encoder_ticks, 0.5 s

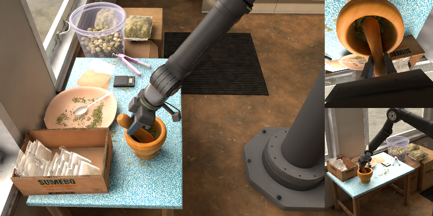R joints -64 83 57 -35 14 49, 379 661 131, 33 36 -87, -73 68 0, 31. Camera -98 977 859, 48 -45 -75, -69 -72 0
1321,2991,2700,1645,2206,2609,31

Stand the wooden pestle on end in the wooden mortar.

1321,2991,2700,1645,2206,2609,46
